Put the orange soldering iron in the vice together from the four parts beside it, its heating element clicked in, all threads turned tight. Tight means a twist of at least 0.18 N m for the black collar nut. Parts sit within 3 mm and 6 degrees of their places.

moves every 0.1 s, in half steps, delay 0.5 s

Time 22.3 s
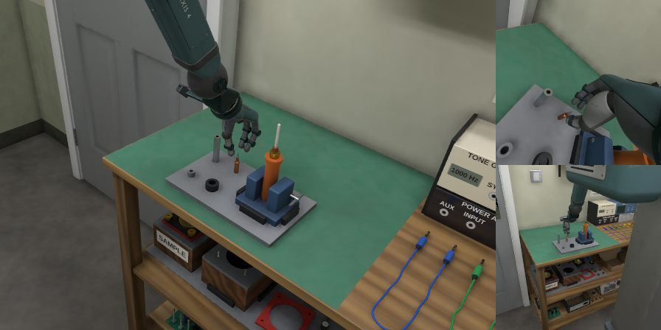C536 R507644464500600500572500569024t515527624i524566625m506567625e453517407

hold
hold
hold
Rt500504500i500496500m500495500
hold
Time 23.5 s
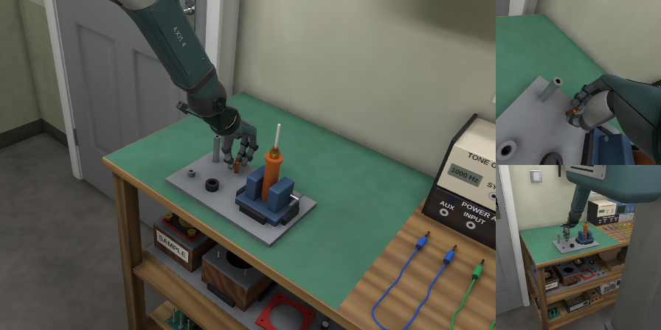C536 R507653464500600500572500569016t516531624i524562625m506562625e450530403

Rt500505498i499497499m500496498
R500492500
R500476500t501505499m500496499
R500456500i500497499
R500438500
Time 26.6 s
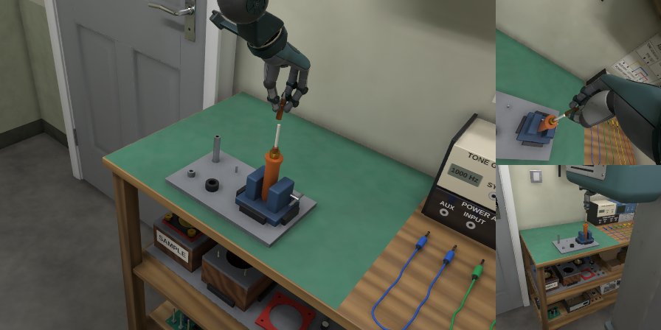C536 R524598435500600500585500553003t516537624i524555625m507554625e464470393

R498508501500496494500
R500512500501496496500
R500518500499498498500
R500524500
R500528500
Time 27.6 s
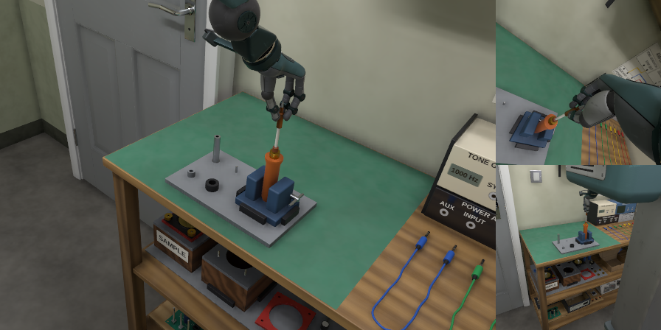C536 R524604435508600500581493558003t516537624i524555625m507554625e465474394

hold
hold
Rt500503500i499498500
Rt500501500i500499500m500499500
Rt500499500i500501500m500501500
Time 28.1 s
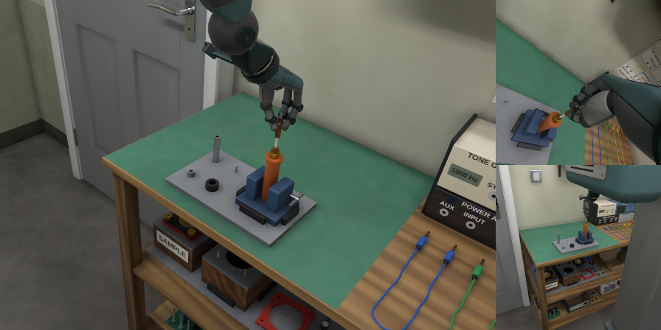C536 R524608435508600500581493558003t516537624i524555625m507554625e466479395

Rt500497500i500503500m500503500
Rt500495500i500506500m500505500
Rt500488500i500514500m500516500
Rt500491500i500511500m500513500
Rm500508500
hold
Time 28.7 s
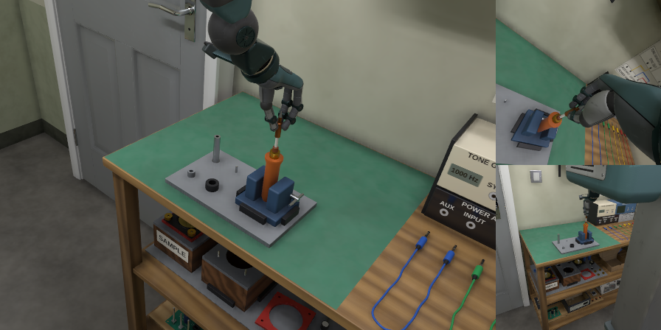C536 R524608435508600500581493558005t516536624i524556625m507555626e466479395

hold
R500496500t499500500
R500480500
R497460503
R484446517501496502500
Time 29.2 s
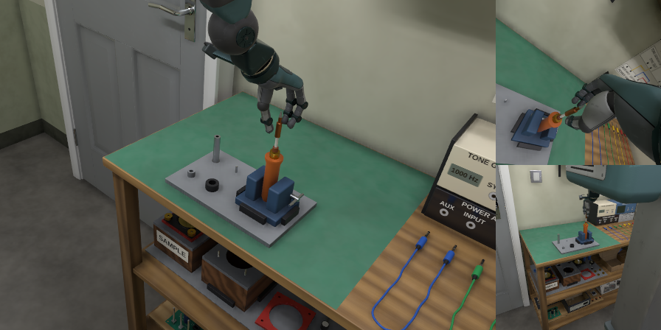C536 R524608435508600500581493558029t516525624i524569625m507570625e466479395

R471444536501492502500
R455466557499488504500
R441492574499486504500
R435512582499484504500
R437524582499484504500
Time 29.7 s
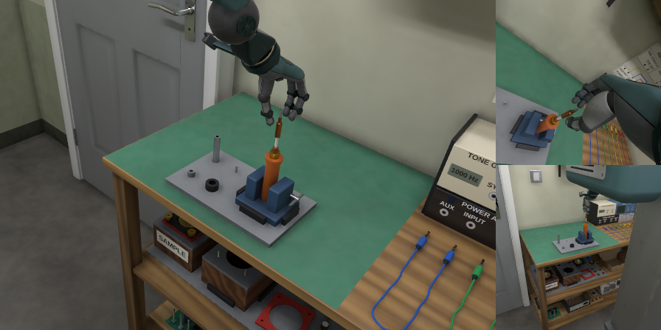C536 R524603436508600500581493558030t515525624i524569625m507570625e465475394

R437538577500486506500
R441550574499488504500
R449566565499488504500
R456578555499490502500
R465590542501492502500
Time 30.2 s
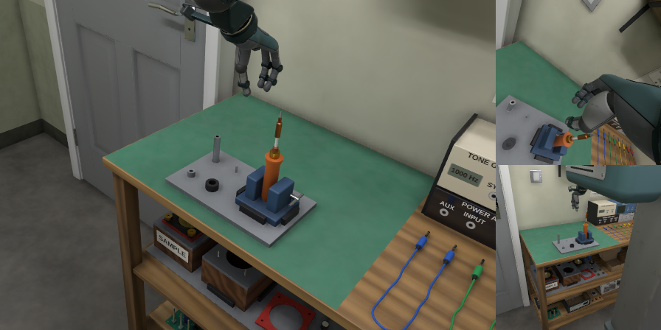C536 R511598453505600500574496567030t515525624i524569625m507570625e458469402

R474596531
R483596520501496502500
R489588512
R495568506
R498546501
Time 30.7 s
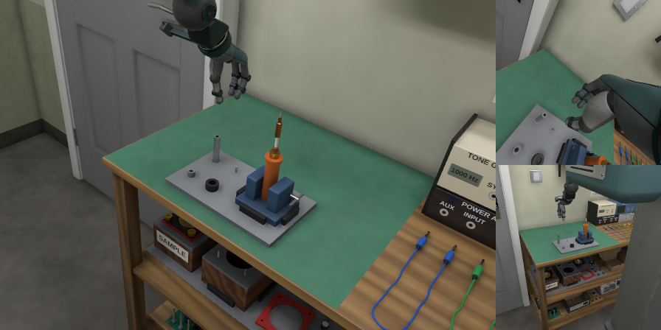C536 R497615470501600499566500575030t515525624i524569625m507570625e452484412

R500522500
hold
hold
hold
R499514498502500499500
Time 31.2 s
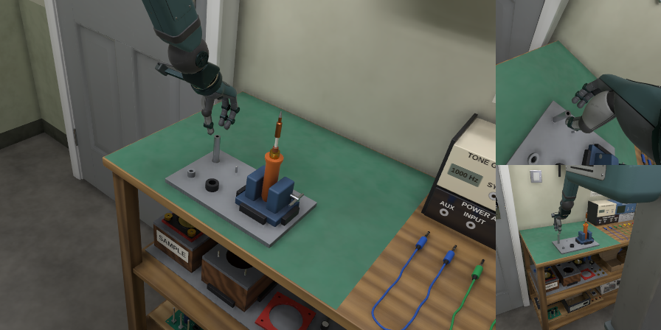C536 R494637474499600499564501577030t515525624i524569625m507570625e449508414

R499528498
R499538498
R500538500
R500534500502500499500
R500526500
R500516500
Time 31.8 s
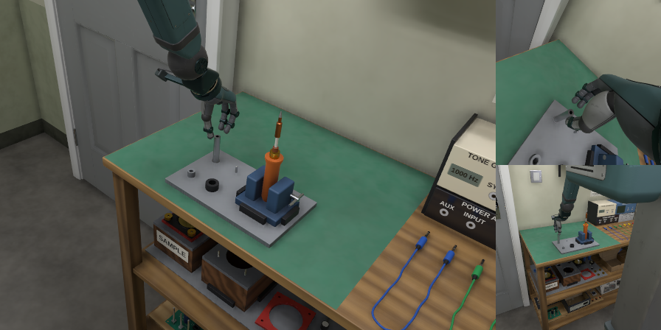C536 R494639474500600500564500576030t515525624i524569625m507570625e448512414

hold
hold
hold
Rt500504500i500495500m500495500
hold
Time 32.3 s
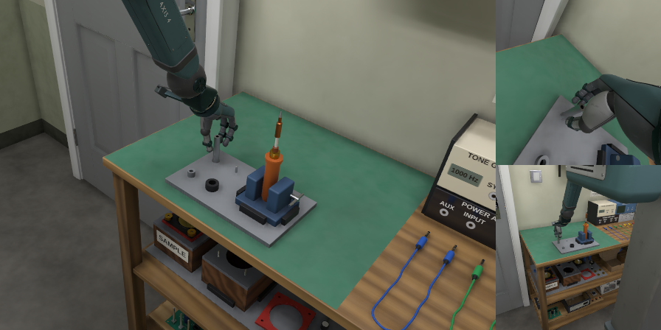C536 R494648474500600501565499576030t515525624i524569625m507570625e446523411

Rt500504500i500495500m500494500
Rt500504500i500495500m500494500
Ri500495500m500494500
Rt500503500i500495500m500494500
Rt500503500i500495500
Rt500504500
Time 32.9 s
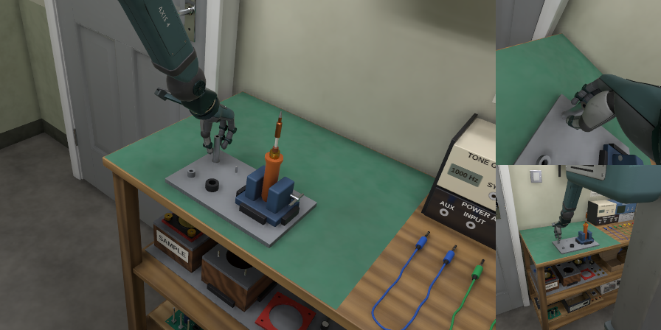C536 R494649474500600501565499576022t515528624i524565625m507565625e446524411

Rt500499500i500499500
Rt500503499i499499499m500497498
Rt501507498i499497499m499495498
Ri499497499
R500490500t501508498i499496499
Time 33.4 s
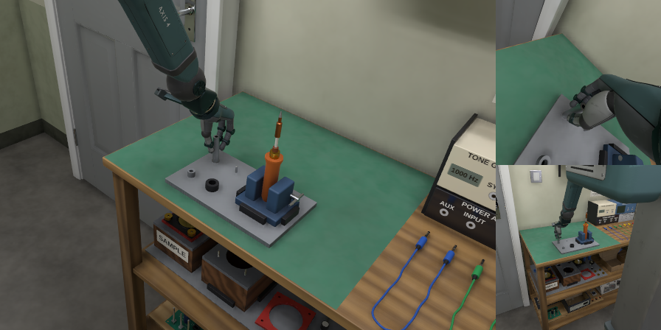C536 R494649474500600501565499576011t515532624i524558626m507558626e446524411

R500472500t500507498m500495498
R502456499t500507498
R500450500
R500436500
R500414500
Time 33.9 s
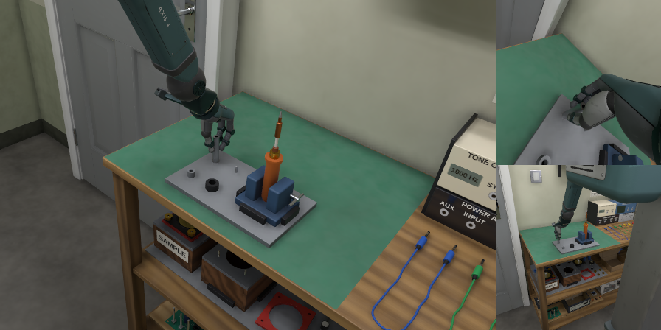C536 R494649474500600501565499576009t516533624i524557625m506556625e446524411

R503396497t499508498
R505386494
R511384486498502501500
R518386478499506502500
R528394467499508502500
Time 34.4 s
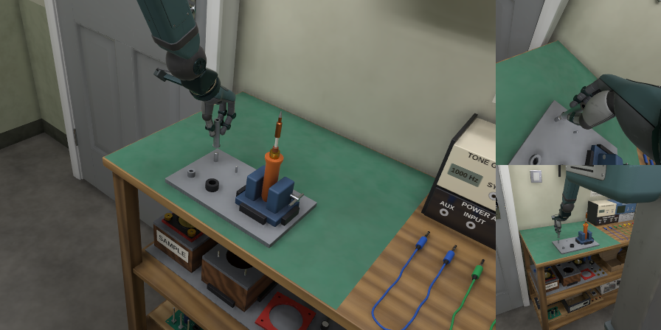C536 R494636474501600501565499576008t516533624i523557625m506556625e448510414

R537400456500510500500
R547414442500514500500
R557428431498516501500
R566444420498518501500
R572460414500520500500
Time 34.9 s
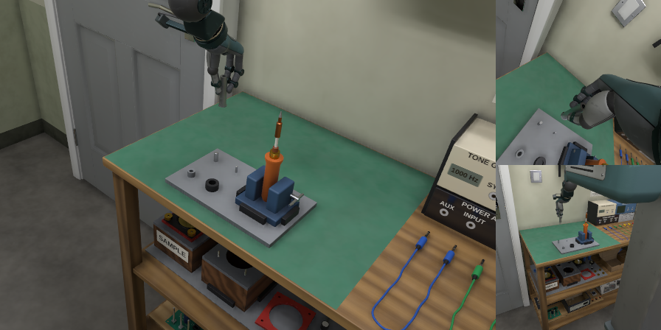C536 R497606470500600501567499574008t515533624i523557625m506556625e450481413

R572474412500522500500
R570486412498520501500
R558502428498516501500
R537518456500510500500
R518522478
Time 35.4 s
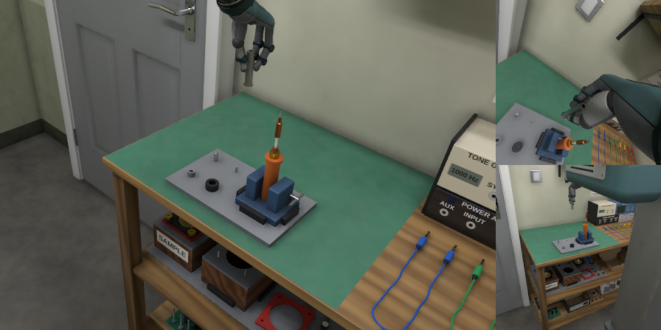C536 R510587453501600501576499565008t515533624i523557625m506556625e454461402

R506514492
R501502498500500500500
hold
hold
hold
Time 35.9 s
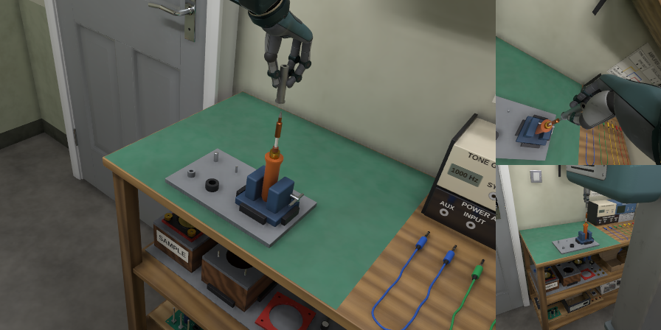C536 R524587436500600501585499553008t515533624i523557625m506556625e461460392

R502508499501502502500
R504516499503506503500
R504528499
R504538501
R502550501
R500558500
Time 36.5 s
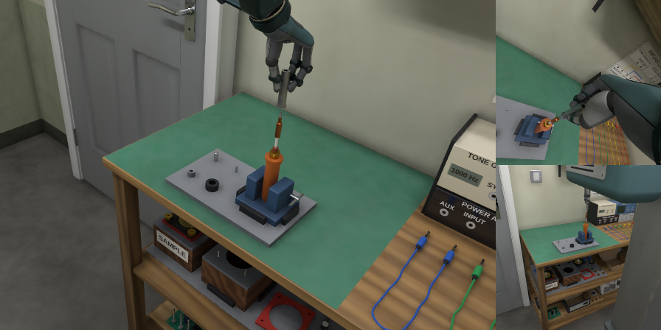C536 R524588436500600500585499553008t515533624i523557625m506556625e461461392

R499562498
R499560498
R499550498
R500538500
R500528500
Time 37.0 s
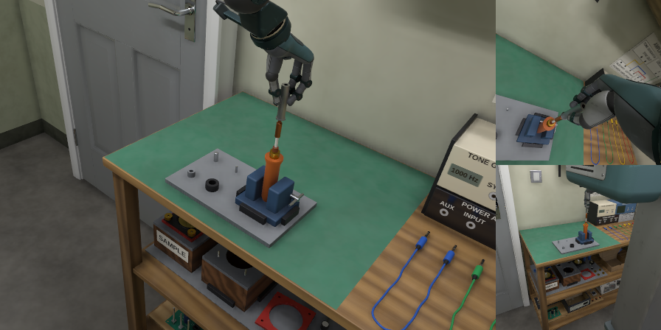C536 R525596436499600502586500551008t515533624i523557625m506556625e464468393

R500524500
R500514500t498508498m500497499
hold
hold
Rt500506498i500497499m500497499
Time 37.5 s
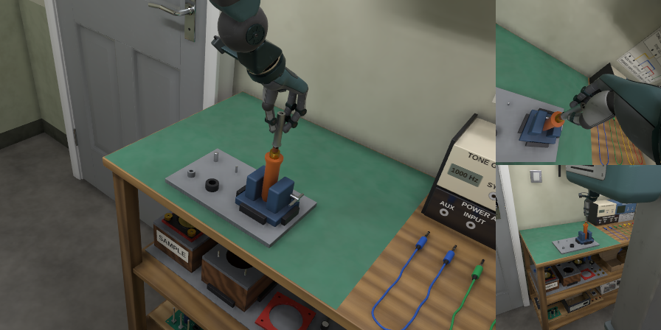C536 R525610436499600502586500551008t515533624i523557625m506556625e466480394

Rt501502500i500499500m500499500
Rt501499500i500501500m500501500
Rt500497500i500503500m500503500
Rt500495500i500505500m500505500
Rt500484500i500516500m500515499
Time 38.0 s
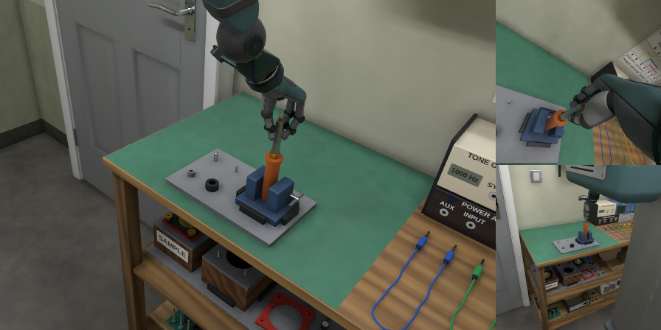C536 R525613436499600502586500551008t513534624i523557625m506557626e467483395

R500500500t501487500i500517500m500517499
Ri500512500
Rm500506500
hold
hold
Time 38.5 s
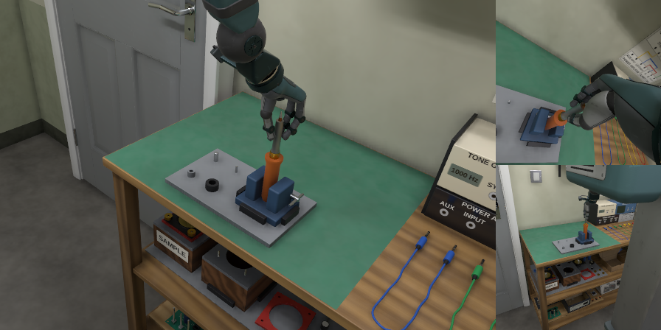C536 R525614435499600502586500551014t514530624i524560625m507560626e467484395

hold
R500496500
R500476500
R498452501
R489428503
R476416509500496500500
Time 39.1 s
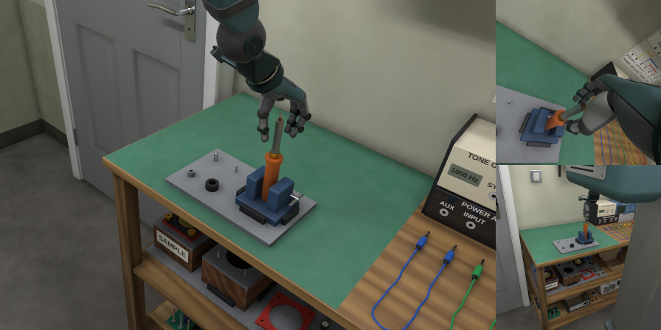C536 R525614435499600502586500551044t515517624i524576626m507576625e467484395

R442442522498488501500
R410484533498482501500
R396520537498480499500
R400542536498480499500
R419568530498484501500
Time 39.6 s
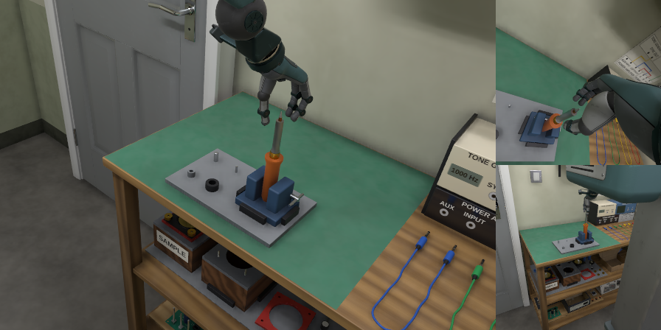C536 R523602436499600502586500551044t515517624i524576626m507576625e465475394

R438588525500488500500
R461600518500492500500
R478606509
R490604503500498500500
R496598501
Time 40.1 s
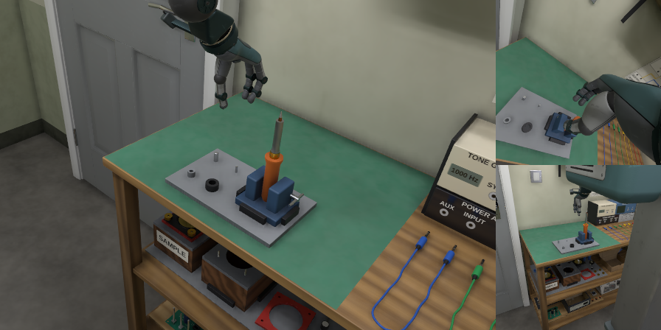C536 R501603444500600500577500564044t515517624i524576626m507576625e458467401

R500592500
R500588500
R500570500
R500548500
R499524498
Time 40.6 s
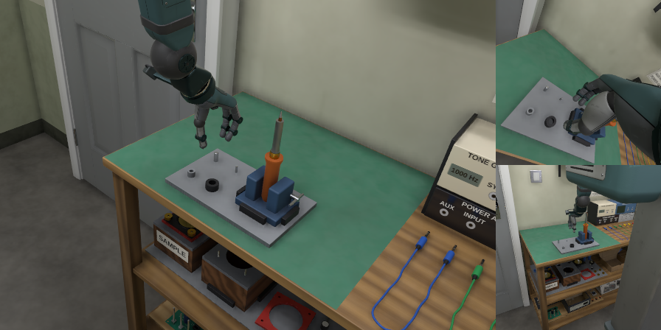C536 R494630447500600500573500568044t515517624i524576626m507576625e457490408

R499508498
hold
hold
R500518500
R500536500
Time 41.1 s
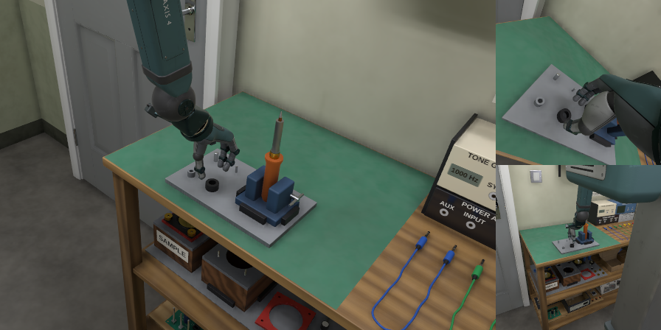C536 R494648447500600500573500568044t515517624i524576626m507576625e456510407

R500542500
R500534500
R500520500
R500508500
hold
hold
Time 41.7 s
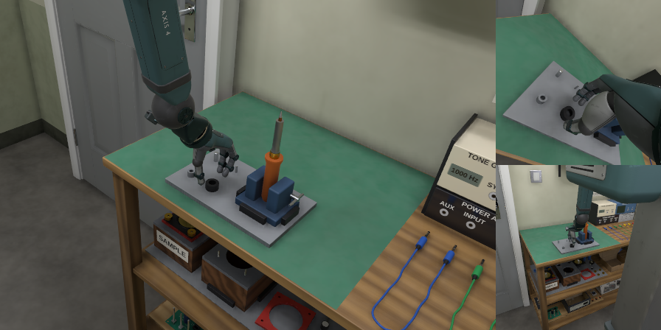C536 R494652447500600500573500568044t515517624i524576626m507576625e455516406

Rt500507500i500494500m500494500
Rt500512500i500488500m500488500
Rt500508500i500492500m500491500
Rt500505499i500498499m500499499
Rt501508498i499497499m500498499
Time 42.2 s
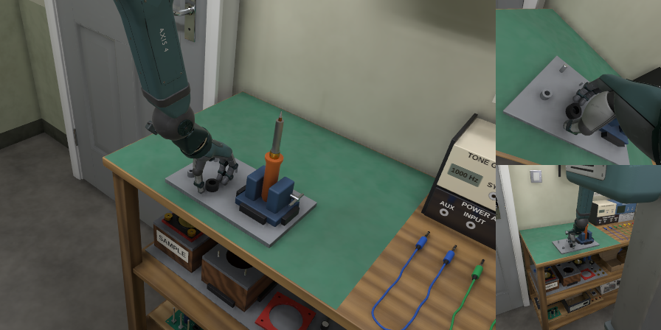C536 R494657447500600500573500568044t515517624i524576626m507576625e454521405

Rt501509498
R500496500i499495499
R500478500m500496499
R500456500i500495499
R500428500
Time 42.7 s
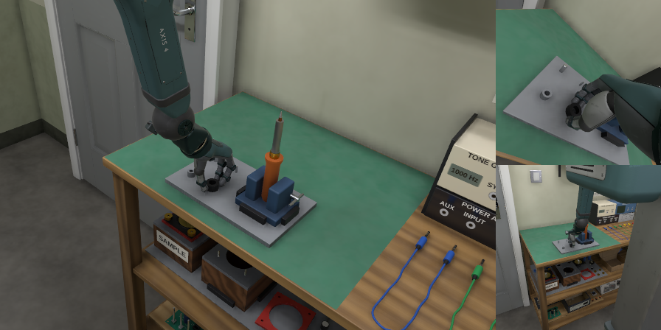C536 R494657447500600500573500568026t515527624i524568625m507568625e454521405

R500408500
R500396500500500500500
R500390500
R500388500
R502390499
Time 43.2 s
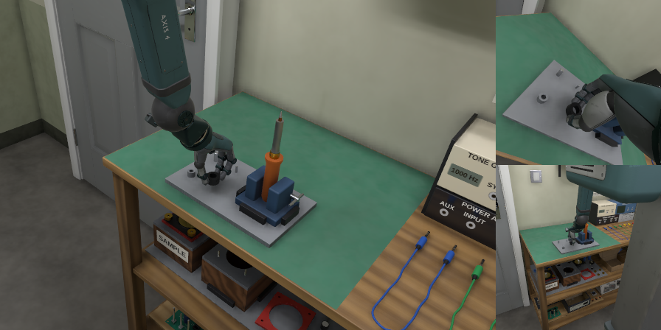C536 R494650447500600500573500568024t515528624i524567625m507567625e455516406

R509392495500502500500
R521394492500504500500
R540402486499508502500
R558414478499512502500
R577434473500514500500
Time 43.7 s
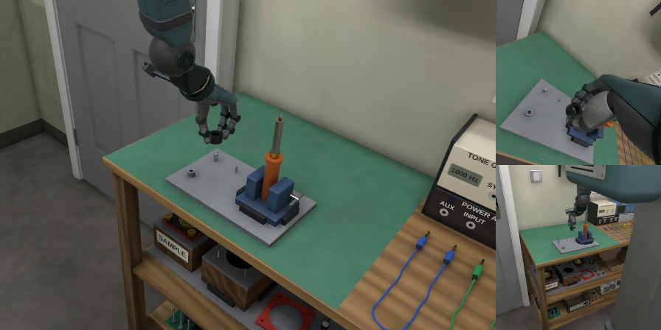C536 R494622447501600501573499568024t515528624i524566625m507567625e457488408

R592452466500516500500
R596474465498516501500
R588492467500514500500
R562510475500510500500
R533520486
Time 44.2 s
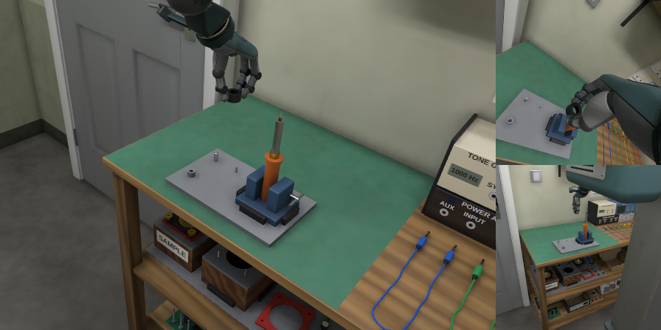C536 R503597443500600501578499563024t515528624i524566625m507567625e456465402

R512518492
hold
hold
hold
R500500500
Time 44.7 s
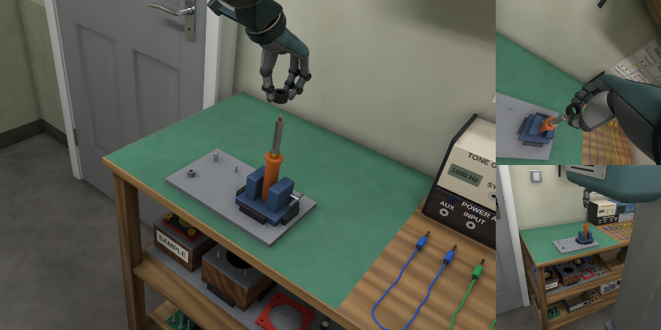C536 R523594436500600500585500553024t515528624i524566625m507567625e462465393

hold
R500500500500500500500
hold
R500502500
R502508501497500505500
R502516501493500511500
R504520501491500513500
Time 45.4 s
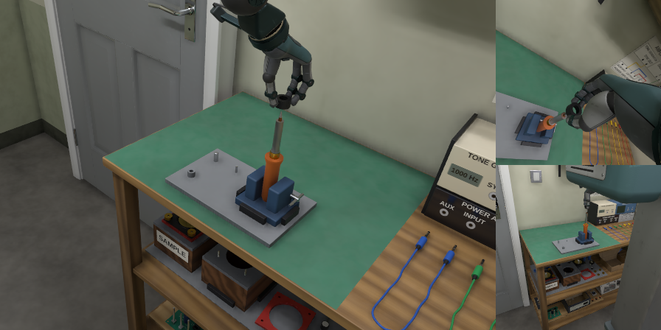C536 R524595435500600500585500553024t515528624i524566625m507567625e463467393

R505522503491500513500
R502524501491500513500
R501524502493498511500
R500524500
R500520500499500502500
R502514499
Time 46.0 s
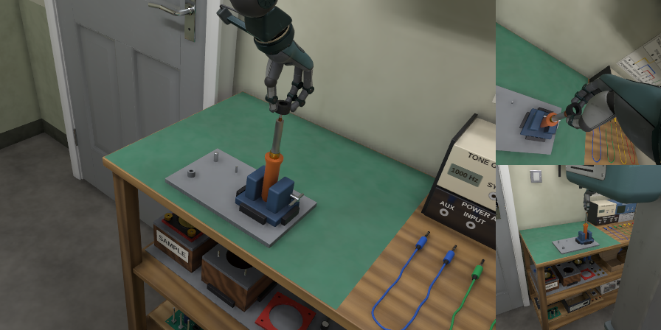C536 R525599436493600495584508553024t515528624i524566625m507567625e464470393

R500510500
R498506499
R495502497
R494500495503500495500
R494500493506500492500
